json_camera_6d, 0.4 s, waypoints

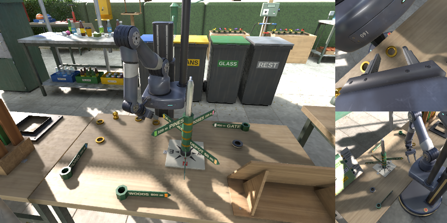R -97 25 1151, 44 24 86, 81 32 -50, 65. Base. Camera 729, 0 -84 -54
{"arm": {"position": [-0.097, 0.025, 1.151], "rotation": [0.396, -0.917, 0.054, 0.806, 0.318, -0.500], "gripper": 0.065}, "base": [0.000, 0.000, 0.000]}

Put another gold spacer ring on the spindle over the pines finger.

{"arm": {"position": [-0.094, 0.029, 1.175], "rotation": [0.333, -0.941, 0.051, 0.859, 0.281, -0.429], "gripper": 0.065}, "base": [0.000, 0.000, 0.000]}
